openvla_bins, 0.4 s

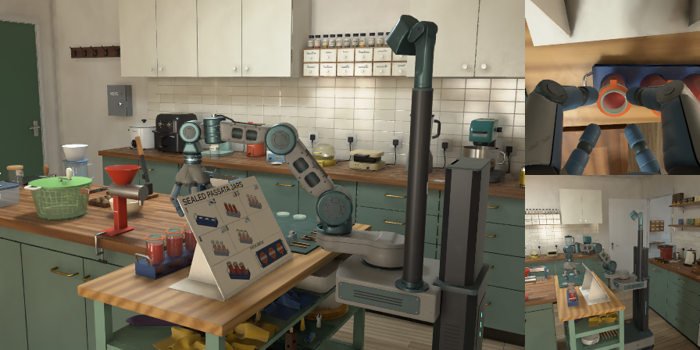R -226 118 1768, -1 99 17, -98 2 -19, 54, tips 0 -37 157, 36 0 158, 0 36 158, -36 0 158. Base. Camera 578, 1 -99 -17

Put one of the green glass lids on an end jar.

164 71 140 132 126 142 106 128 127 128 129 128 128 128 129 128 127 128 128 128 128 128
